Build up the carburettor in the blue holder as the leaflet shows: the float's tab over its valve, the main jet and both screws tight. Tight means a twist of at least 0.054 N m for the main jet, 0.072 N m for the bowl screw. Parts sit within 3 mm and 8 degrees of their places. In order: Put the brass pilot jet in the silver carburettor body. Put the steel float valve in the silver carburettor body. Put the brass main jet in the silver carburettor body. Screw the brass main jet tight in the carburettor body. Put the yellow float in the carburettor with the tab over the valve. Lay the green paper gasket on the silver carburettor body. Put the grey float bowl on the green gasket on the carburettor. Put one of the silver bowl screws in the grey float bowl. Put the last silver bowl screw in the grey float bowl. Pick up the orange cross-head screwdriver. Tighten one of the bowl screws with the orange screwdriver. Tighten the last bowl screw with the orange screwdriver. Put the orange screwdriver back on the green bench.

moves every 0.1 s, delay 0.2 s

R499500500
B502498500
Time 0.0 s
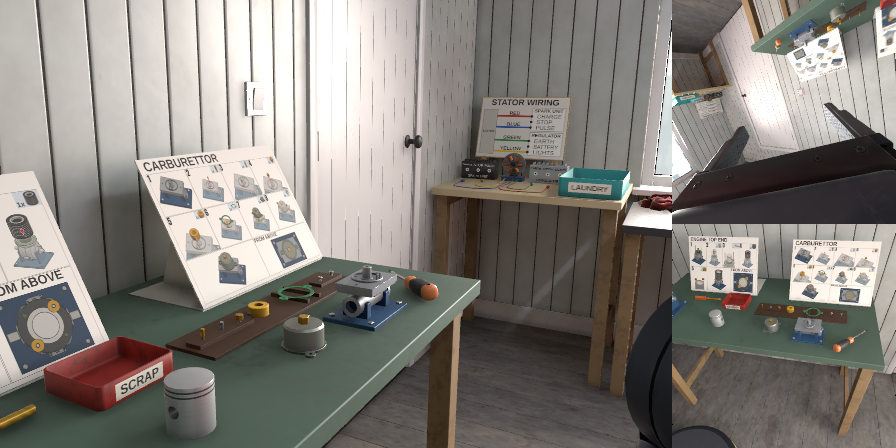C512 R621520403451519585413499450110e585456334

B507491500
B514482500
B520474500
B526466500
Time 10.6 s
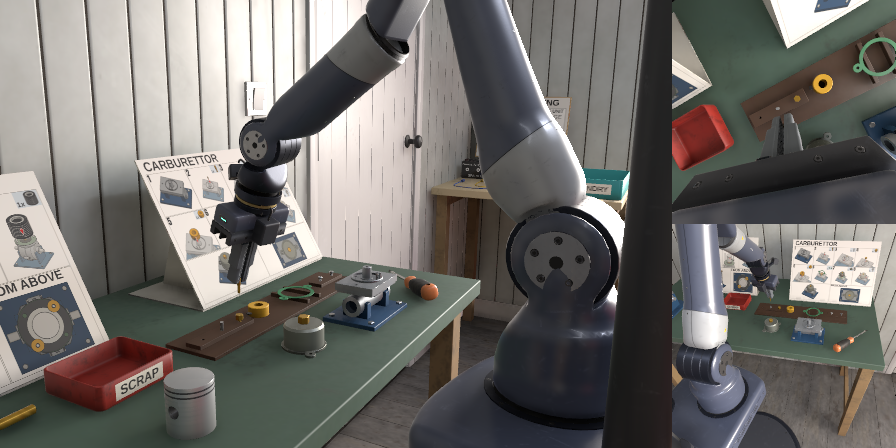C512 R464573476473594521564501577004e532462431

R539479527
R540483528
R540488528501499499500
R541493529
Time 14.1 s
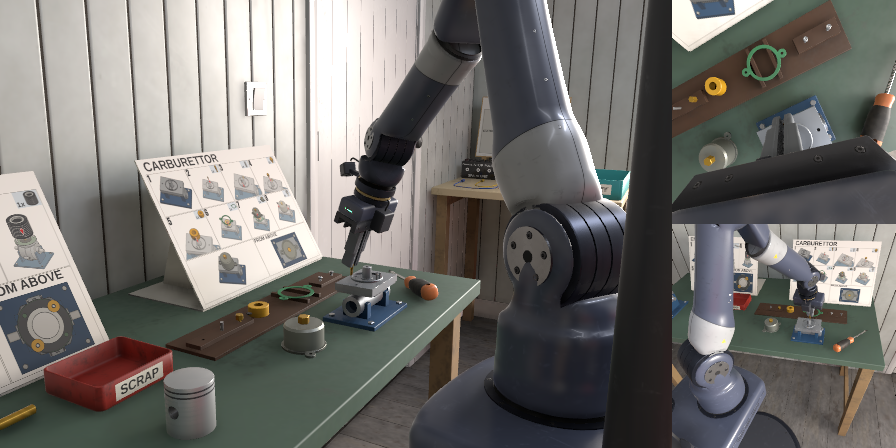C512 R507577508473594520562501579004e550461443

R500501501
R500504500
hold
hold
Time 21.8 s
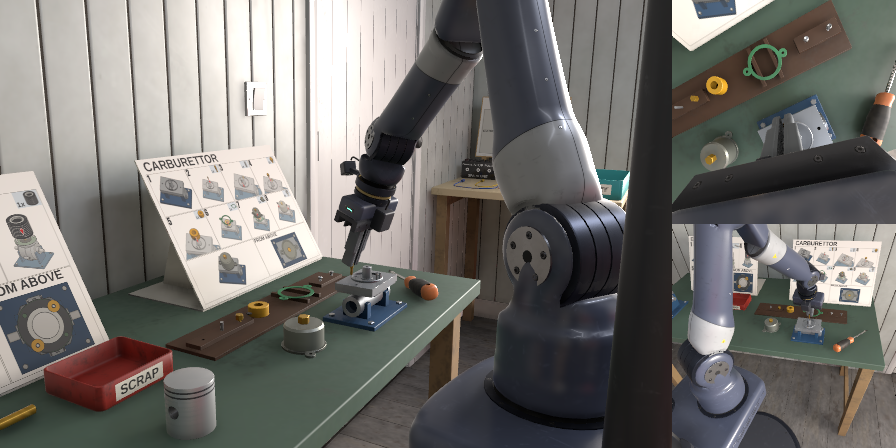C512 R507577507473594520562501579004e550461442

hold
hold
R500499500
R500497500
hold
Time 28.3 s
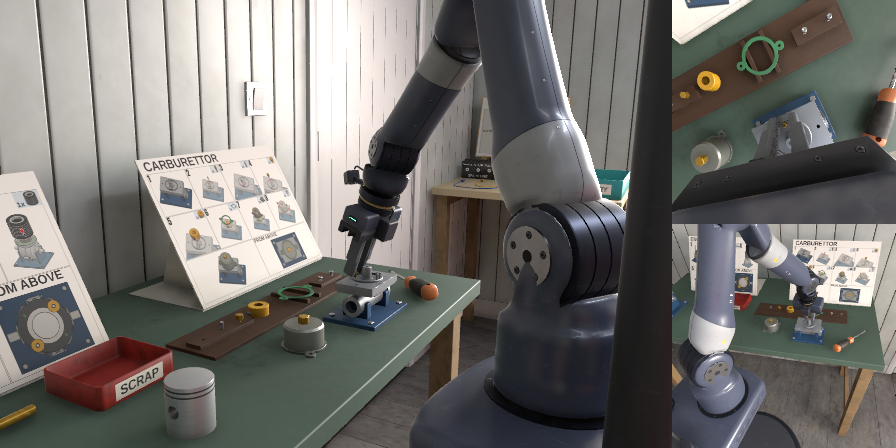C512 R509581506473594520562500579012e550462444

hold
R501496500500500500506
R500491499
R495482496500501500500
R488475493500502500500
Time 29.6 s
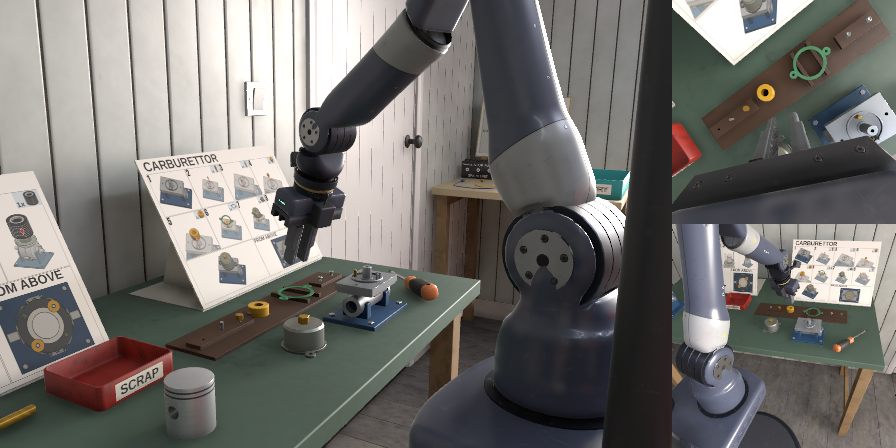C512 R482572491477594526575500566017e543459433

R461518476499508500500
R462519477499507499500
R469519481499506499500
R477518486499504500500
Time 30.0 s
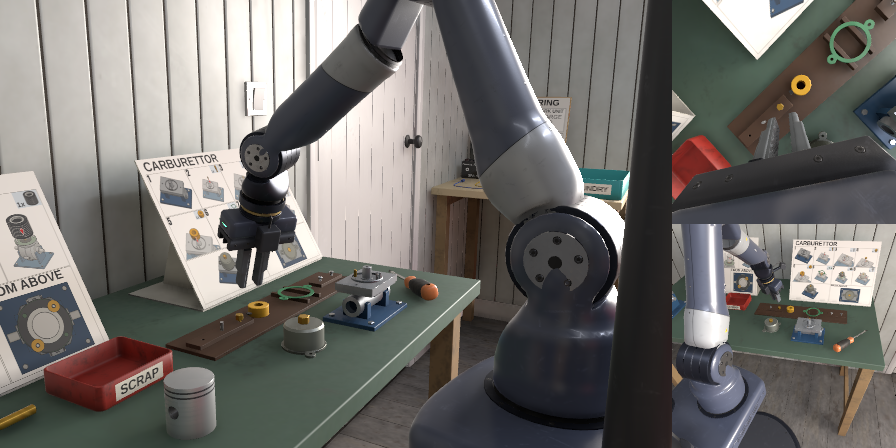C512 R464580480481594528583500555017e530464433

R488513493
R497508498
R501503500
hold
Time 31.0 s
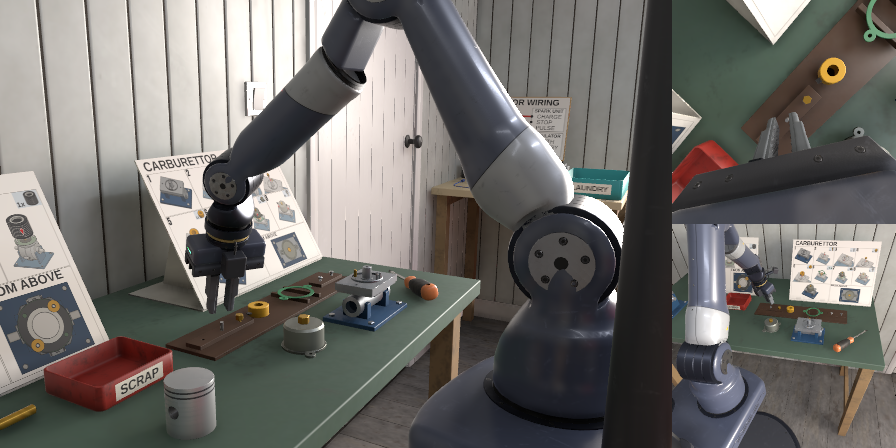C512 R455587476483595528586500551017e519470433

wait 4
R501506500
R501512500
R501512500
R501507500
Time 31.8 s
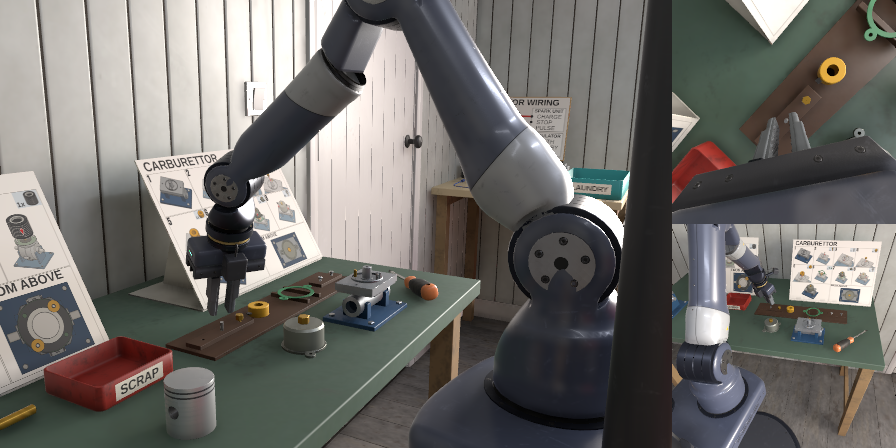C512 R456589476483595528586500551017e518471434

R501506500
R501504500
R501502500
hold
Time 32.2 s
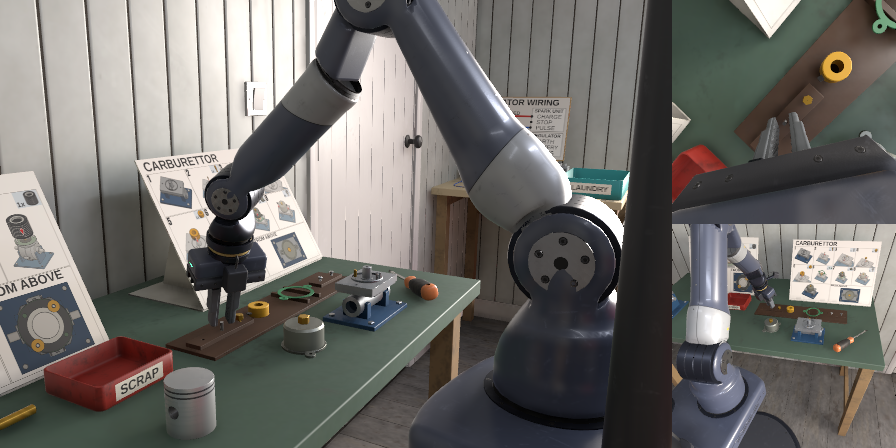C512 R456593476483595528586500551017e516473435

hold
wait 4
R501499500500500500482
hold
hold
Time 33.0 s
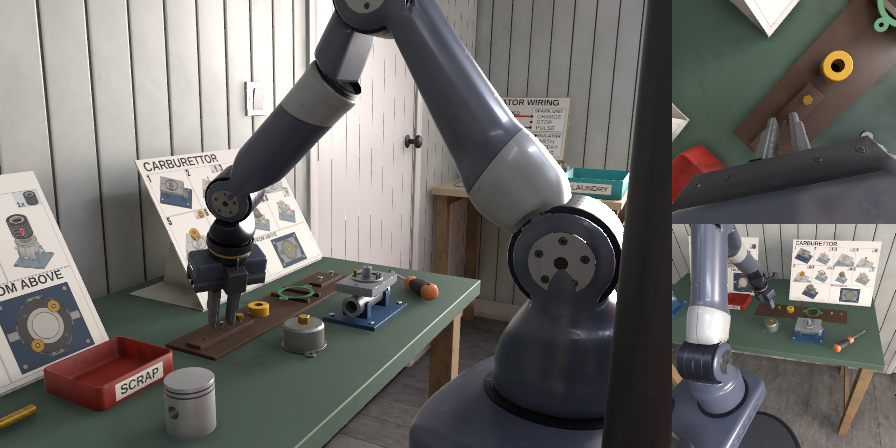C512 R456593476483595528586500551017e516473435

hold
hold
hold
hold
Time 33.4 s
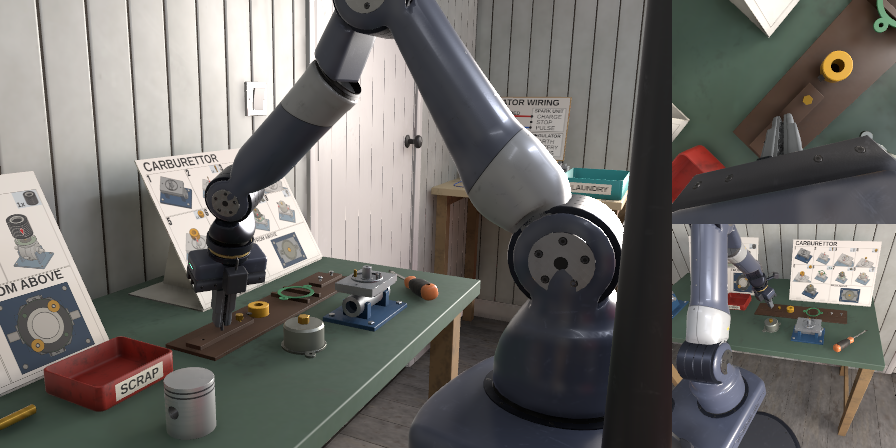C512 R456593476483595528586500551003e516473435

hold
R501496500
R501491500
R501486500
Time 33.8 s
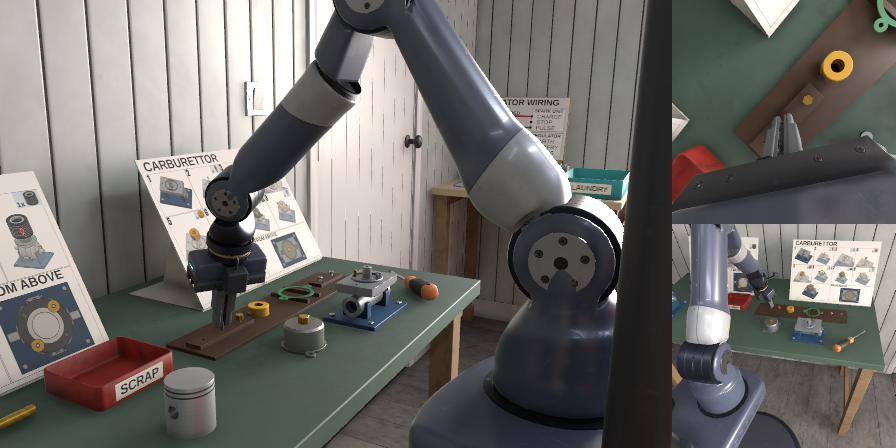C512 R456593476483595528586500551003e516473435

R504482501
R519476507501499500500
R534471513501498501500
R541470516501497502500
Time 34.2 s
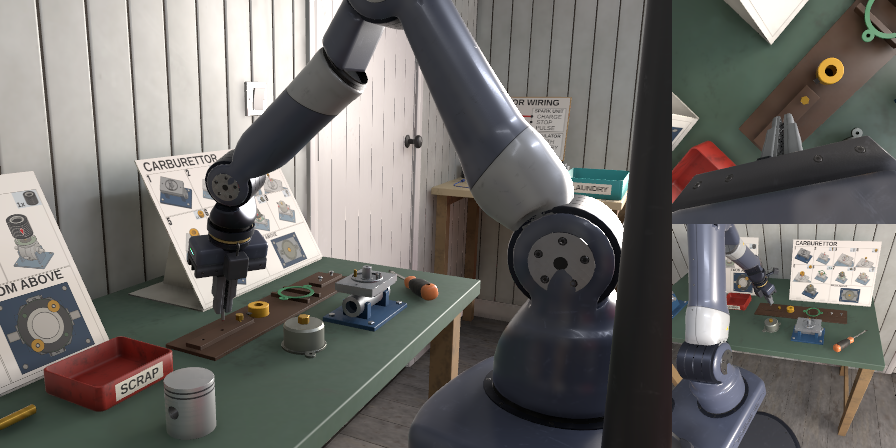C512 R457586476483595528586500552004e519470434

R543472517501497501500
R544474517501496500500
R546476517500496499500
R547479518500496499500
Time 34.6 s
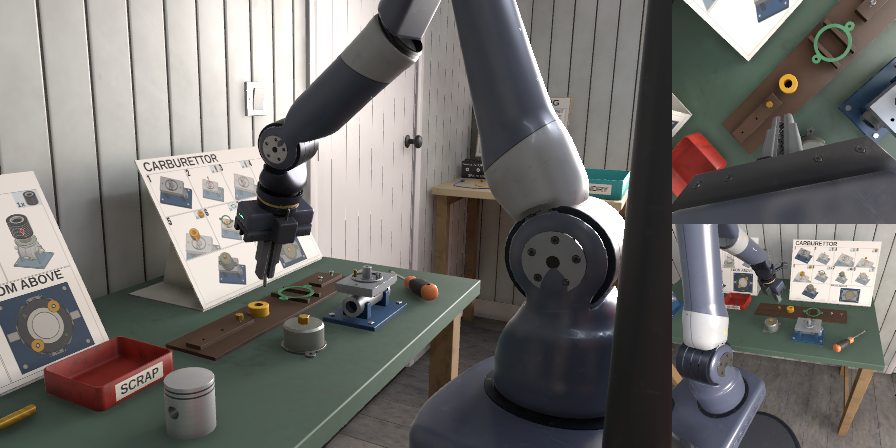C512 R475574483480594528583501556004e535461431

R548483519500496499500
R548490519500496499500
R549496520500496499500
R550503520500496499500
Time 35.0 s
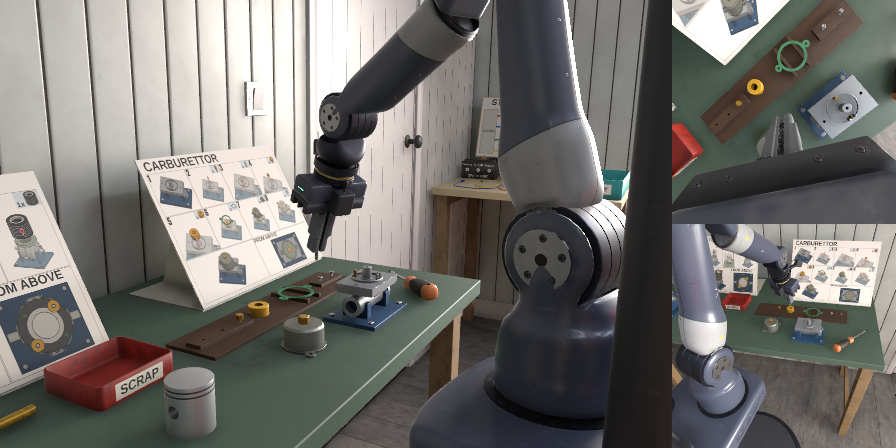C512 R495565491478594526579501561004e550456427

R547510518500497498500
R534520514500498498500
R521527509
R510521505
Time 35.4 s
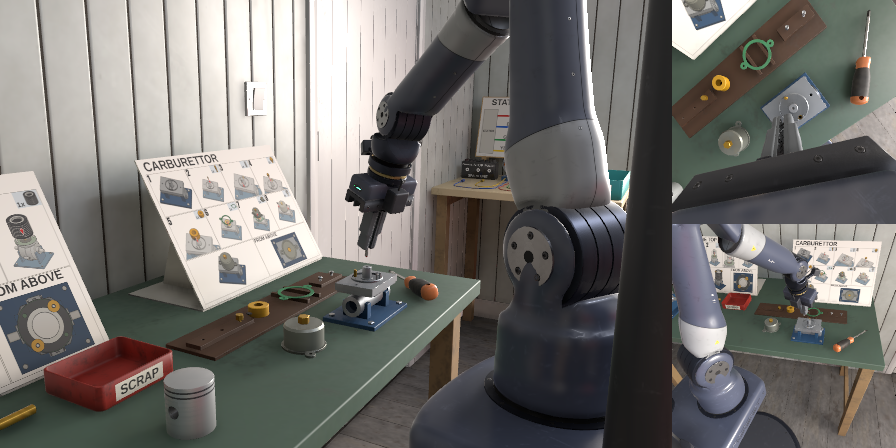C512 R516568499478594525576501565004e557455427

R503512501500500500500
hold
R500501500
hold
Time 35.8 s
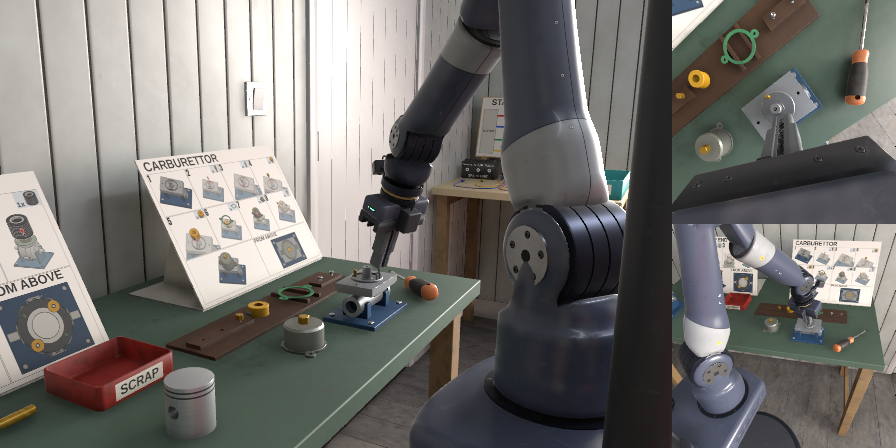C512 R520576501478595524576501566004e556457434

hold
hold
hold
hold
R499500500
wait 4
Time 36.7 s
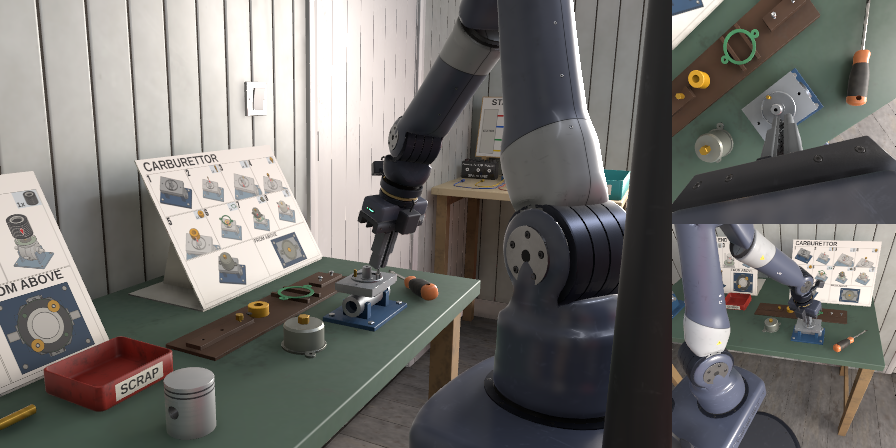C512 R519576501478594524575500566004e555457435

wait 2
R501503500
R501507500
R501508500
R500505500
R500502500
hold
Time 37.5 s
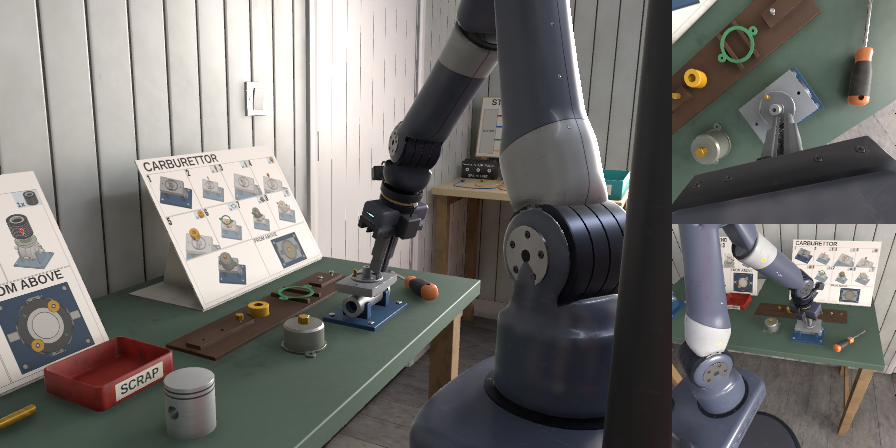C512 R519578501478595524575500566004e555458436

hold
R500501500500500500514
R500501500500500500505
hold
hold
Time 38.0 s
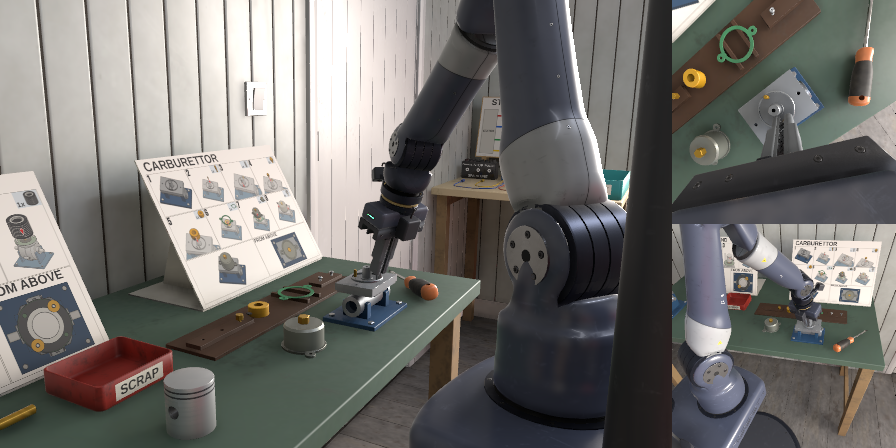C512 R519579501478594525575500566007e555458437

hold
hold
R500497500500500500517
R499492499500499500500
R494482498500497499500
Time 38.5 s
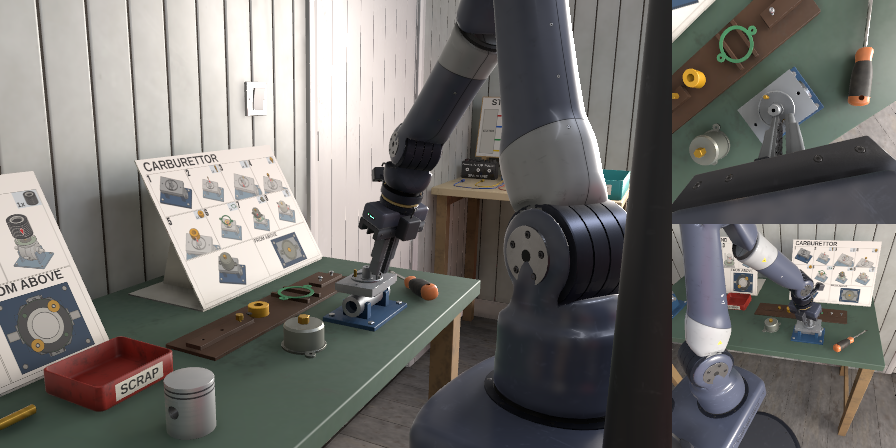C512 R519579501478594525575500566008e555458437

R487476496500495498500
R473479492502490496500
R459487488503485495500
R453495486505482496500
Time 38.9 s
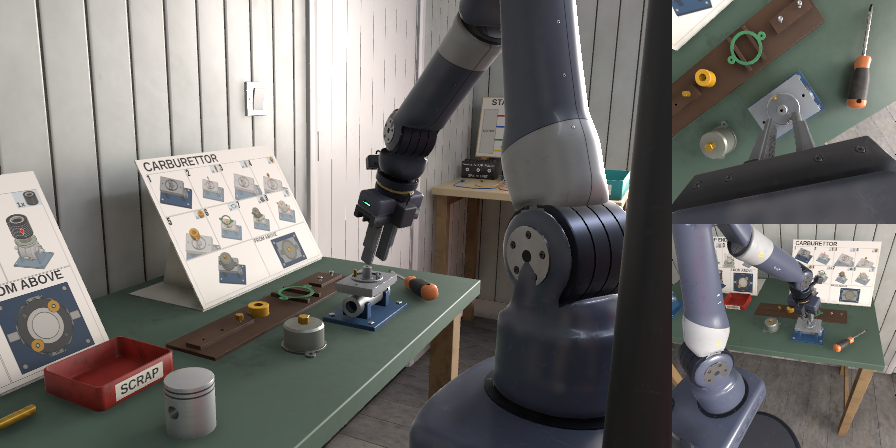C512 R516572500479595524573499569025e556457432

R452502487506480497500
R453508487504479496500
R454513487501478494500
R455517487496478491500
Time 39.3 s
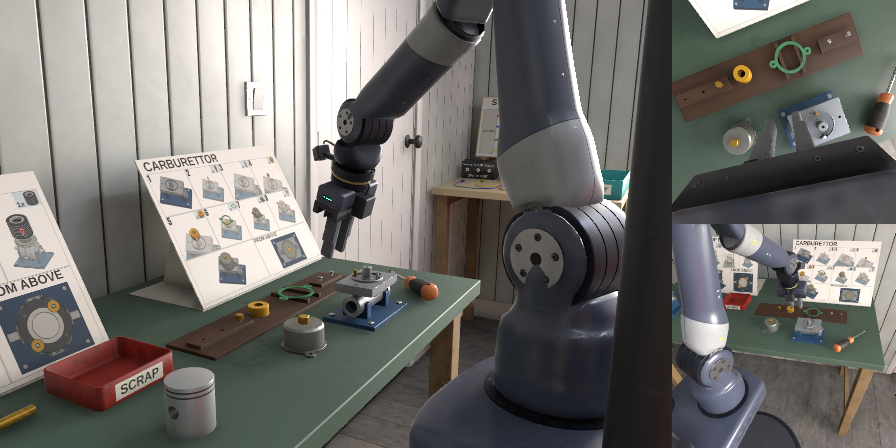C512 R497569495479594525552489585025e550457431

R457520488492479488500
R458522488490481486500
R460522488490483487500
R468522491492487491500
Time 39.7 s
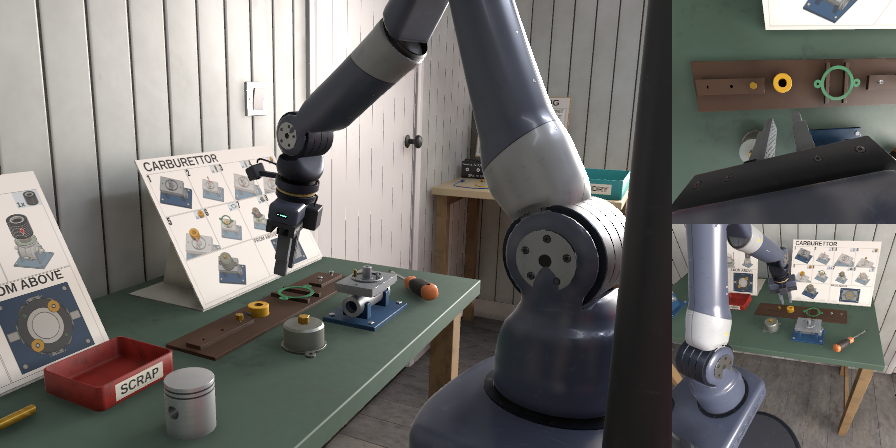C512 R477576489486598514520489597025e535464438

R477520493495492495500
R488514496498496498500
R496508499
R501503500
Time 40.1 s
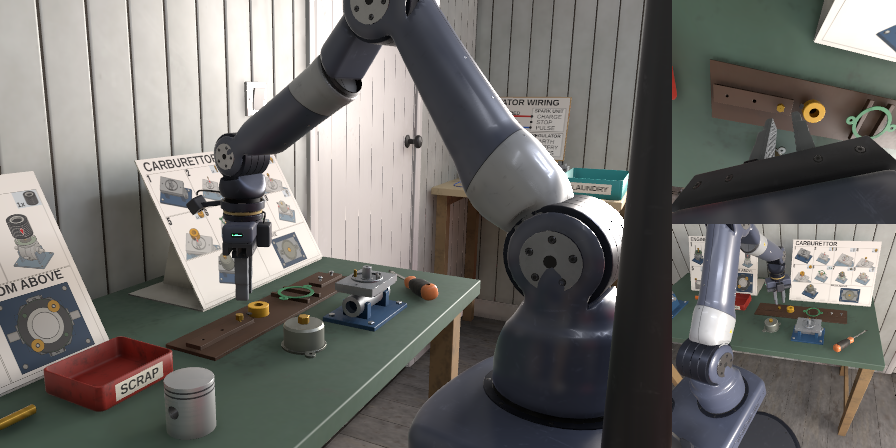C512 R462586485500600501499499600025e518476445

hold
R501499500
hold
hold
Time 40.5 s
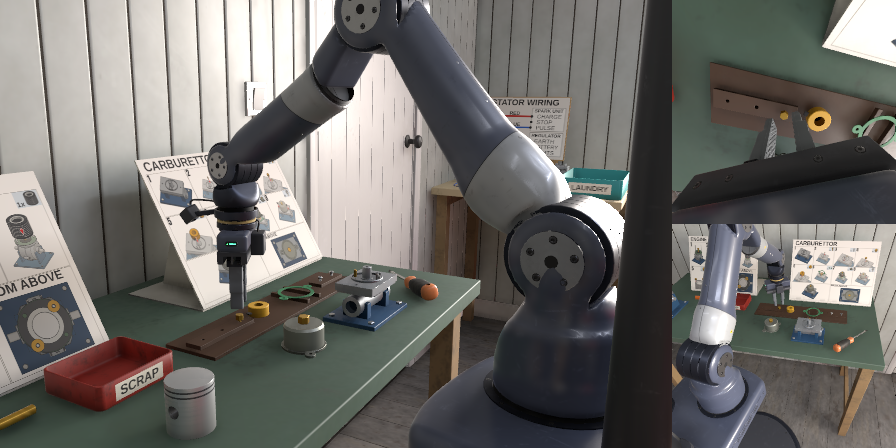C512 R461589485500600500498500600025e516477446

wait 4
R501505500
R502511500
R502512499
R501508499
R501505500
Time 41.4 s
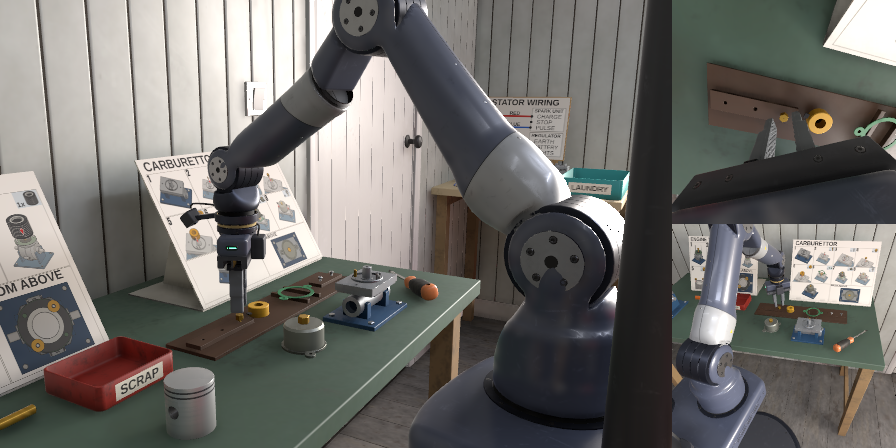C512 R461591485500600500498500600025e515478447

R501504500
hold
hold
hold
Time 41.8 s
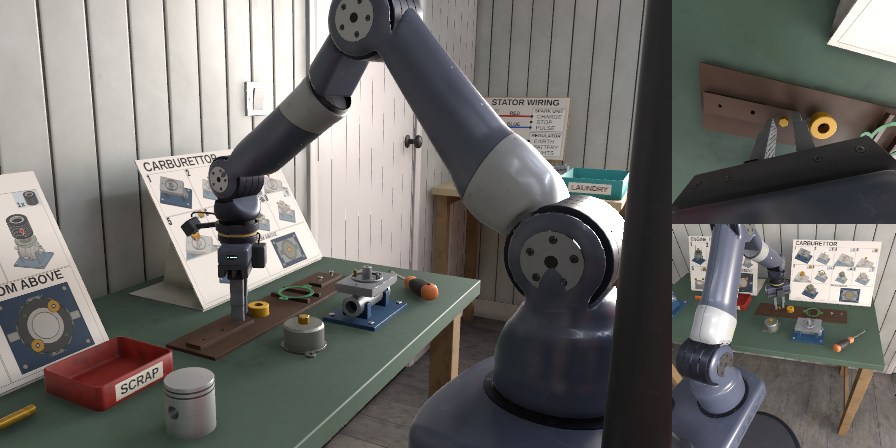C512 R461594485500600500498500600025e514480447

R501500500
hold
hold
hold
hold
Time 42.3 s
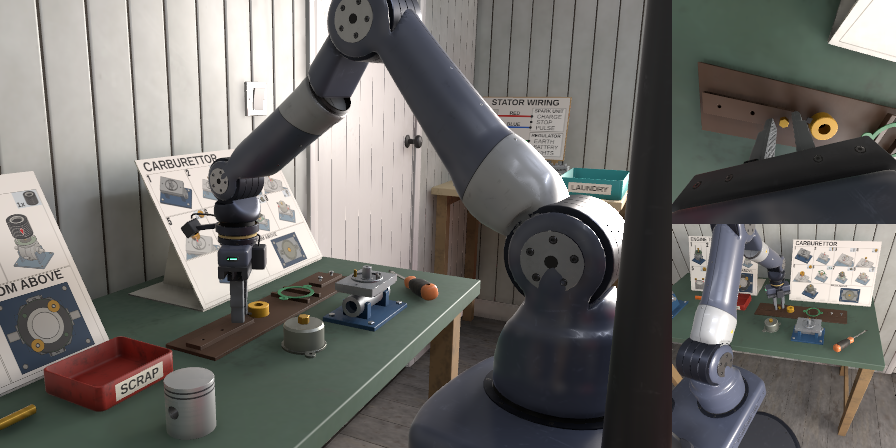C512 R461595485500600500498500600025e514480448

R501499500499500500475
hold
hold
hold
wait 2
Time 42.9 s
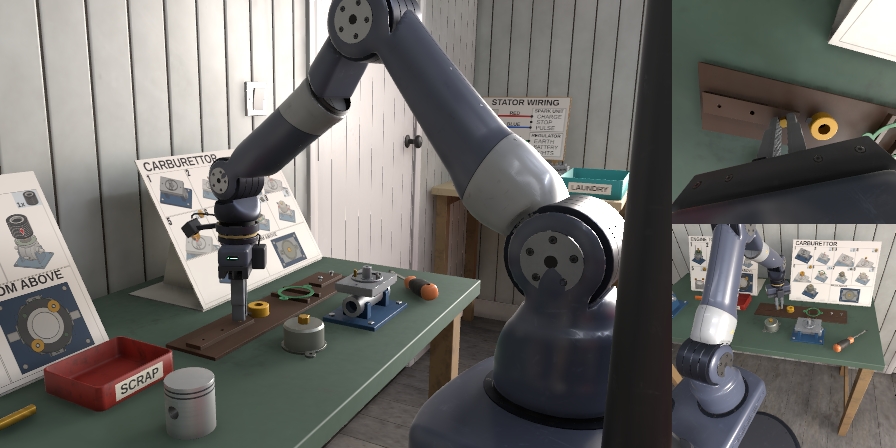C512 R462595485500600499498501600011e514480448

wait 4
R501499499
hold
hold
hold
R502495500
R502490500
R502485500
R505481501501499500500
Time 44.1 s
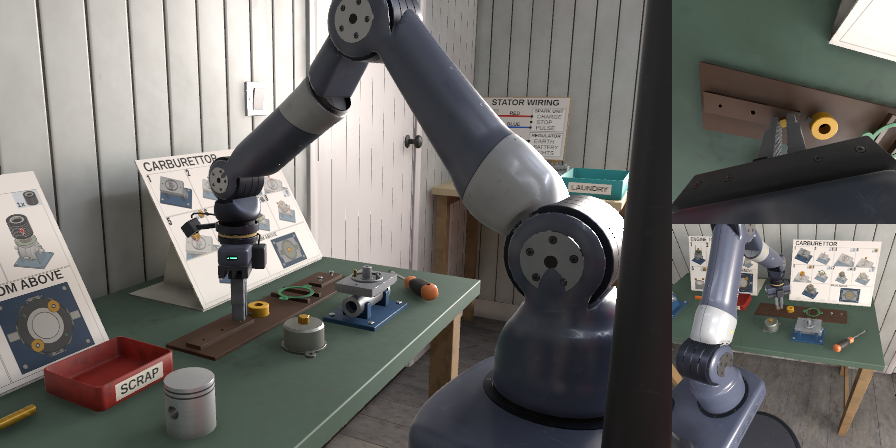C512 R462594485500600500498500600010e514480447

R517472505503495503500
R530465510506491506500
R539461513508487507500
R540463513509484506500
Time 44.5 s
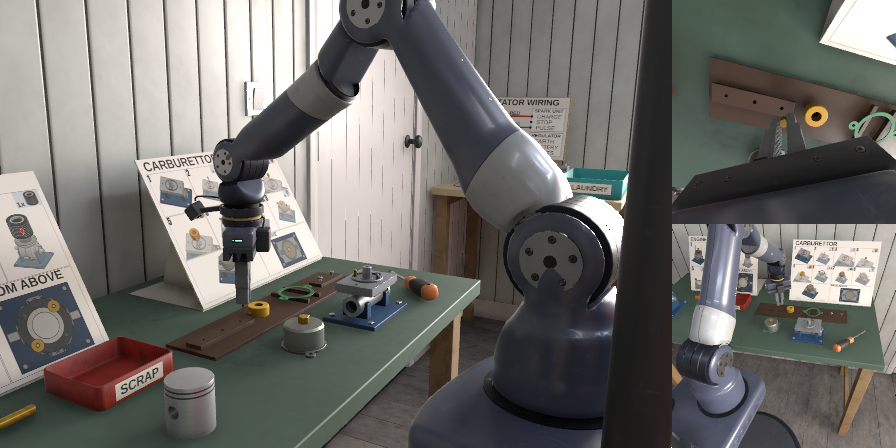C512 R465586486498600502495498600010e520474445

R541467514508483503500
R544470515506482499500
R548476516503481495500
R550484516499482492500
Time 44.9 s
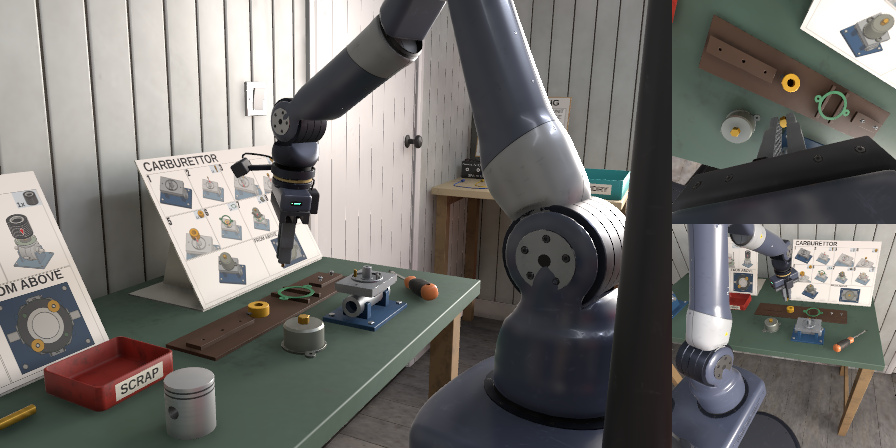C512 R482570492487598512473485595010e539462437

R550494518495483491500
R549504518493485491500
R538516514493489493500
R525524509495493495500
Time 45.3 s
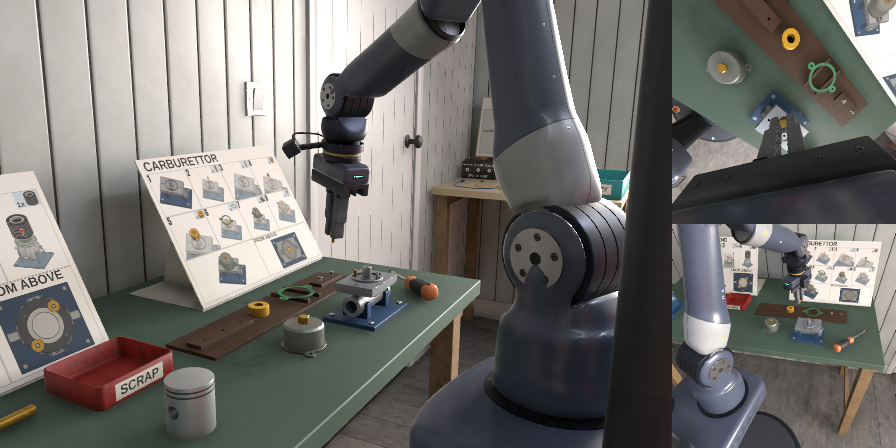C512 R503562499493599508447489584010e549459435

R512521504498496497500
R504511501
R501504499
hold
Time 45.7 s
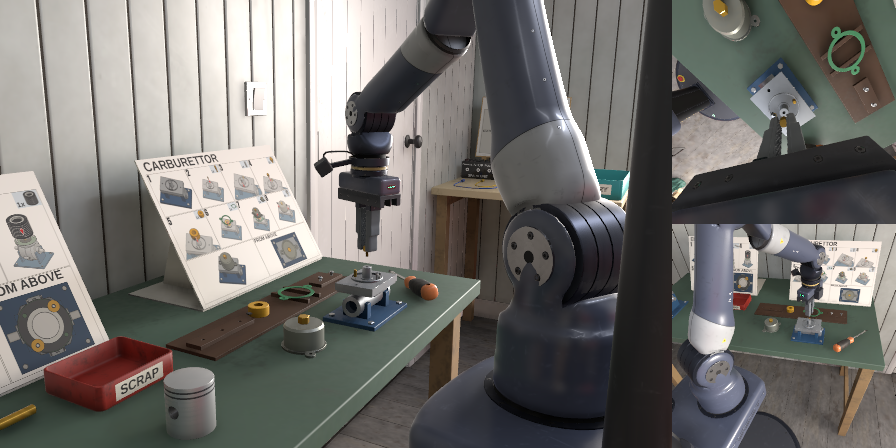C512 R515569503500600500437500577010e549461443

R500500500
R500500500
hold
hold
hold
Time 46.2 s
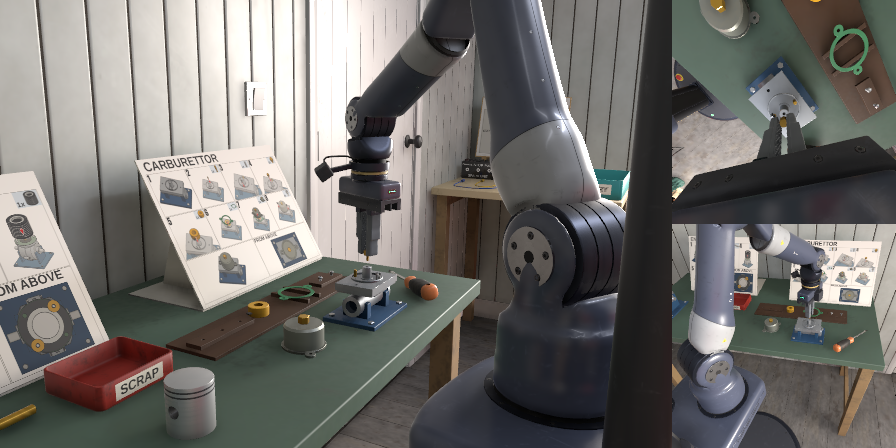C512 R515571503500600500436500577010e548462443

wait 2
R500504500
R501508500
R501508499
R501505499
R500502500
hold
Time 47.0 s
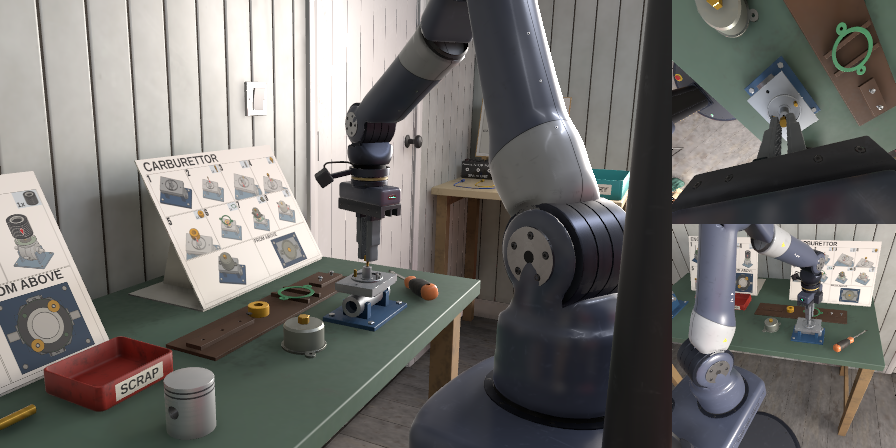C512 R515574503500600500436500577010e548462445

hold
R500500500
R500498500
R500497499
R500498499
R500501499
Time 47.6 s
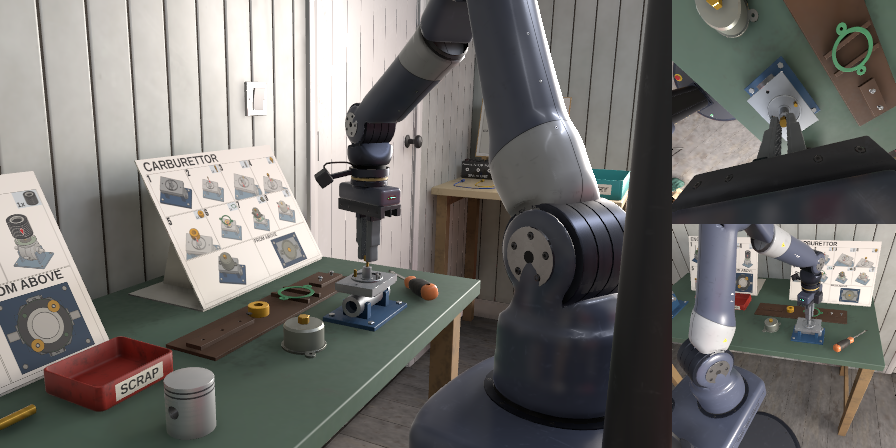C512 R515574503500600500436500577010e548462445

R500504500
R500503500
hold
hold
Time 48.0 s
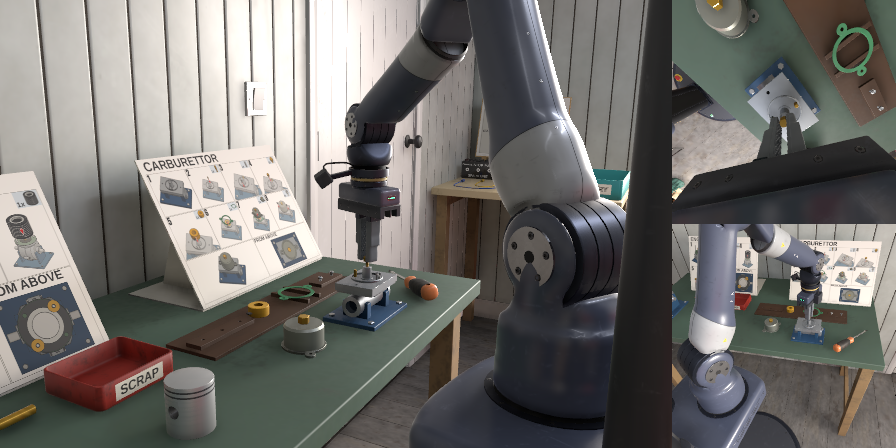C512 R515574503500600500436500577010e547462445

R500500500
R500498500
R501497501
R502498501
R502502500
R501504500
hold
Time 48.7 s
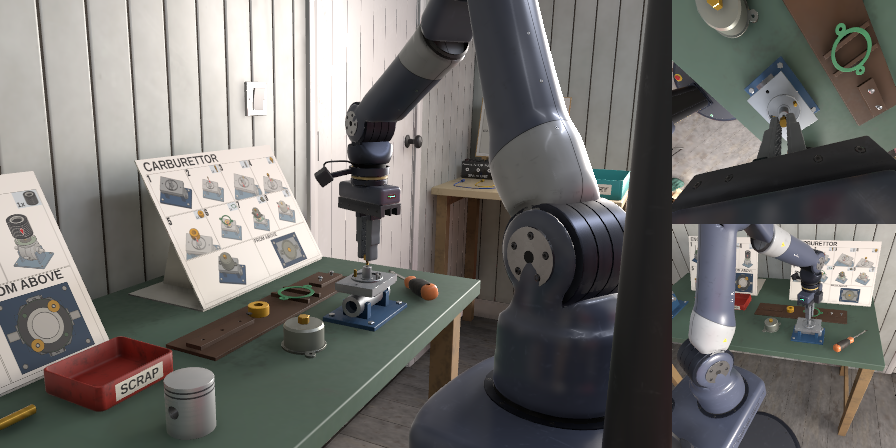C512 R515573503500600500436500577010e548462444

hold
R501500500
R501498500
R500497499
R500498499
R500502499
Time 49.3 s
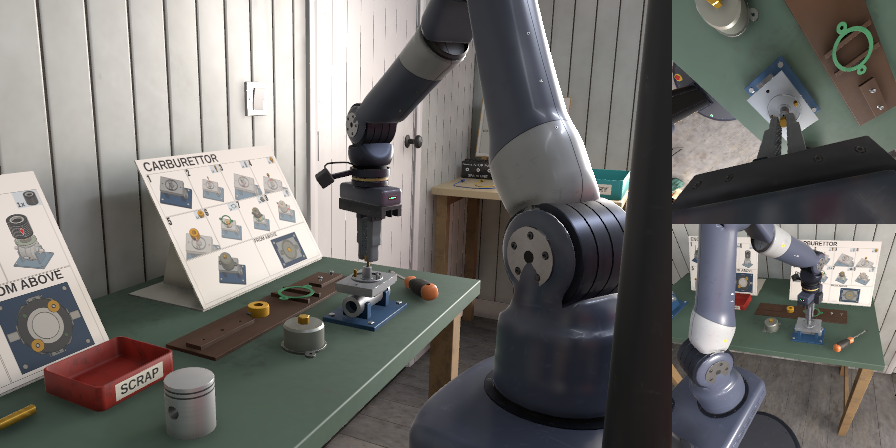C512 R515574503500600500436500577010e548462445

R500504499
hold
hold
R501500500
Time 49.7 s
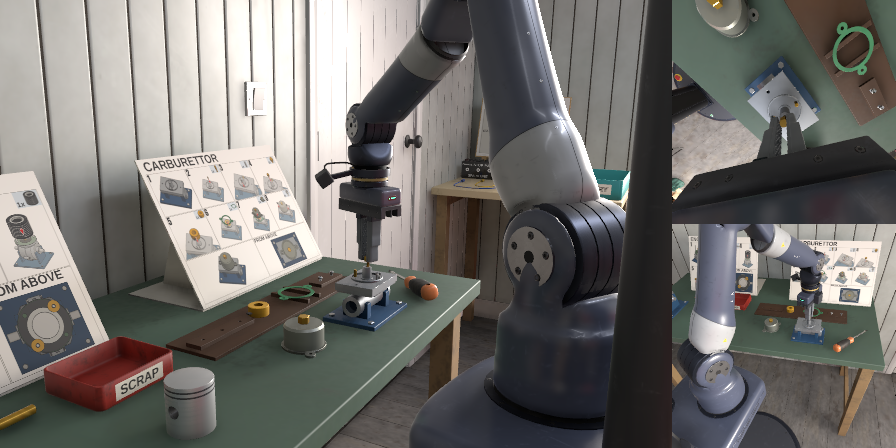C512 R515574503500600500436500577010e548462445

R500498500
R500497500
R499498501
R499502501
R500504500
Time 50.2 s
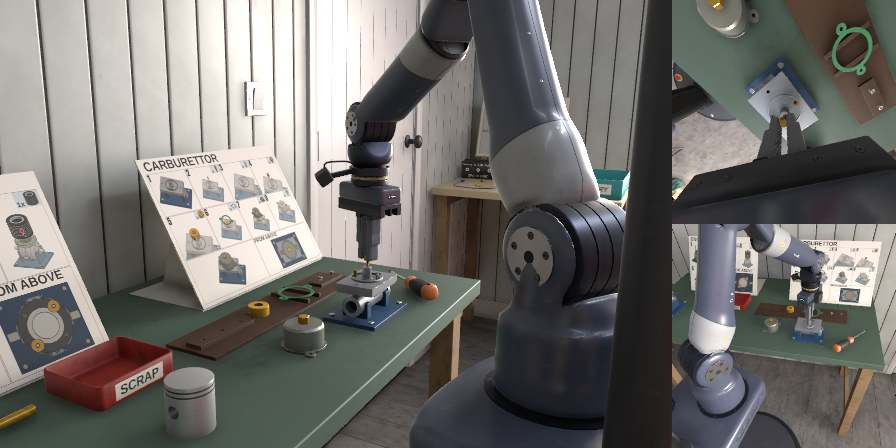C512 R515573503500600500436500577010e548462444

hold
R501501500
hold
hold
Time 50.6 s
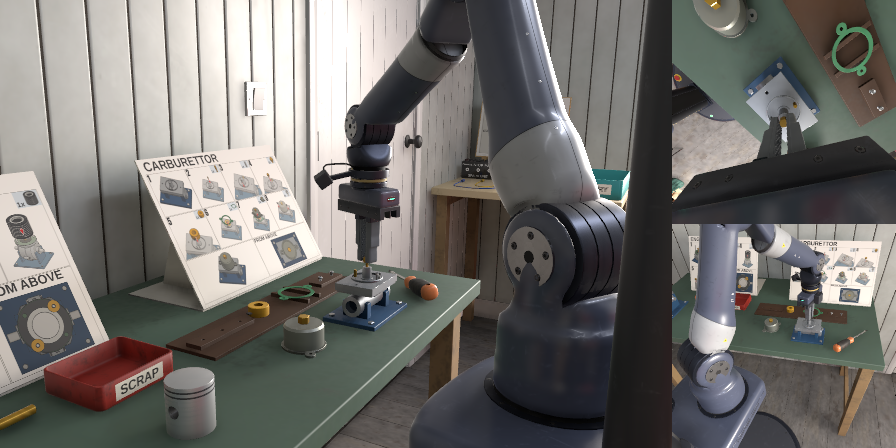C512 R515575503500600500436500577010e547462445

hold
R500502500
R500503500
R501502500
R501501500
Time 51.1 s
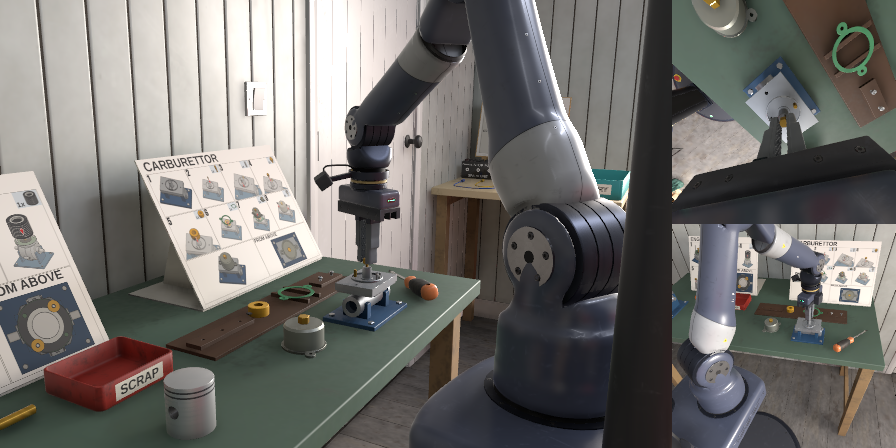C512 R515575503500600500436500577010e547463445

hold
hold
R500500500500522500500
R500500500500544501500
R500500500500552501500
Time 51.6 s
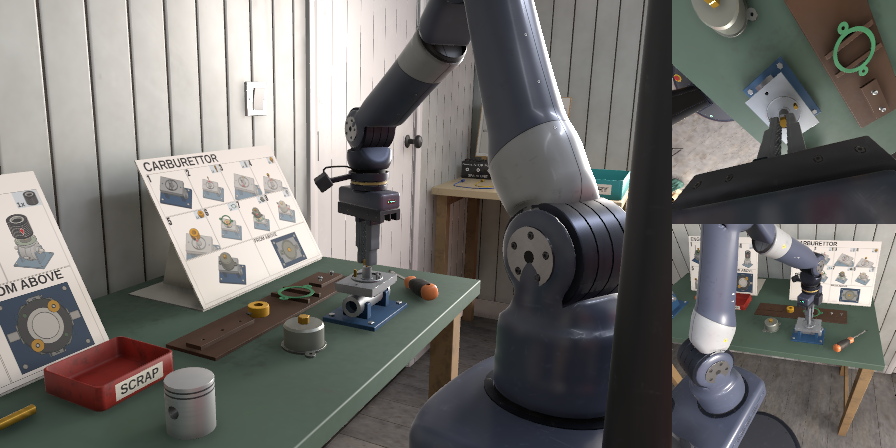C512 R515576503500600500440500580010e547463446

R501500500500555501500
R501500500500557501500
R500500501500557500500
R500500501500557500500
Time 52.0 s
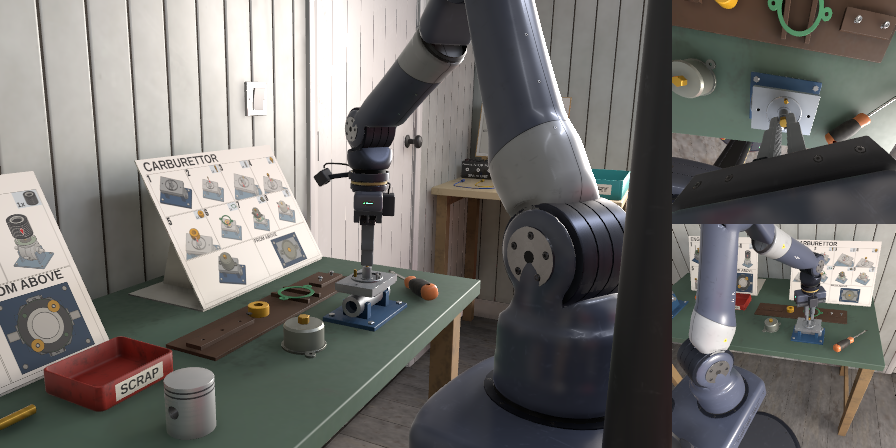C512 R515576503500600500516500599010e547463445

R501500501500557501500
R501500501500556501500
R501500501500557501500
R501500501500557501500
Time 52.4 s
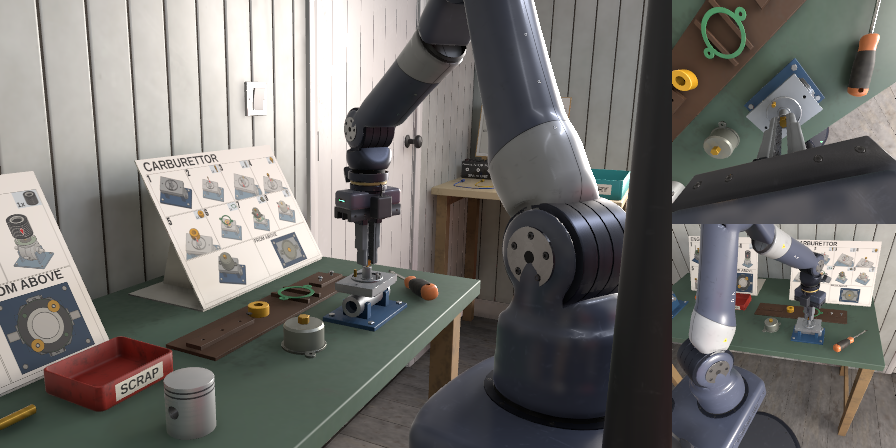C512 R515576503500600500580499561010e547463446

R501500501500557501500
R501500501500557500500
R501500501500557500500
R501500501500557501500
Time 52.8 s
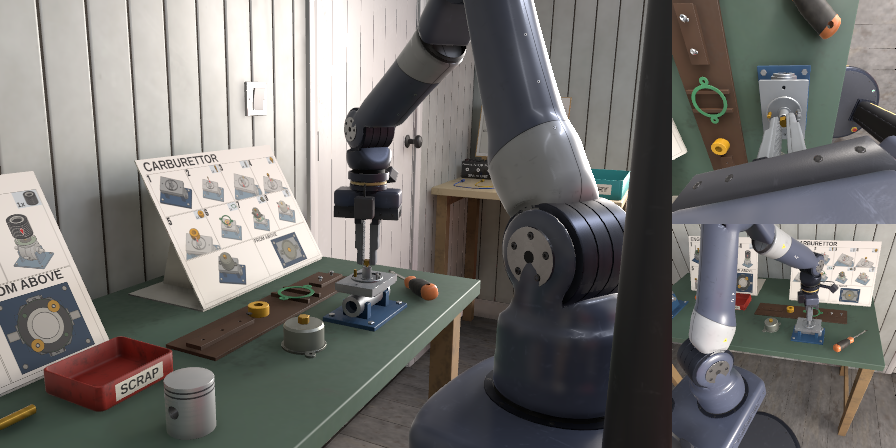C512 R515576503500600500595500468010e547463446

R501500501500557501500
R501500501500556500500
R501500501500556500500
R501500500500558501500
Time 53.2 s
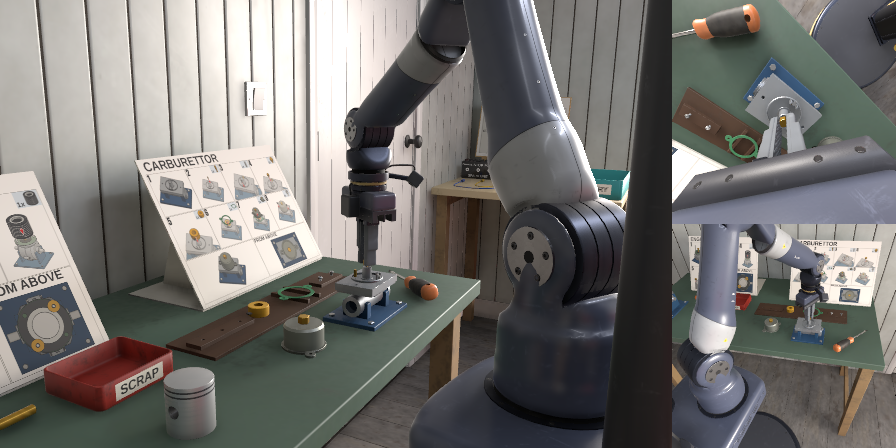C512 R515576503500600500547500412010e547463446

R501500500500556501500
R501500500500554500500
R501500500500549500500
R501500500500529500500
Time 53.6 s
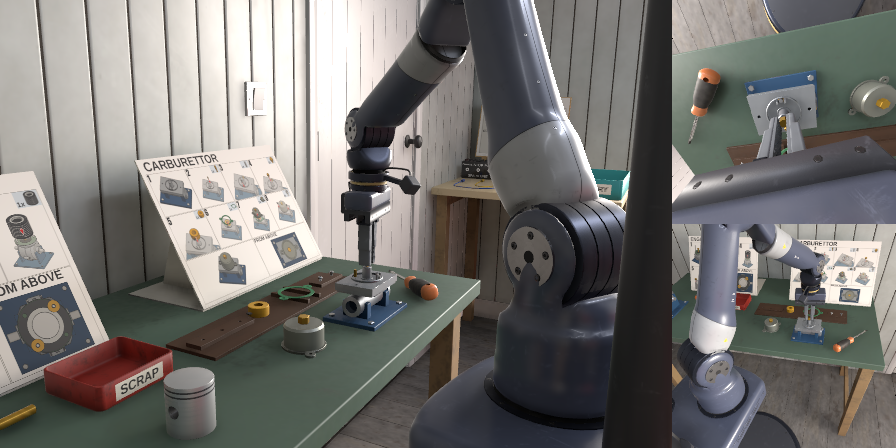C512 R515576503500600500454500411010e547463446

R501500500500510500500
hold
hold
R501500500500500500514
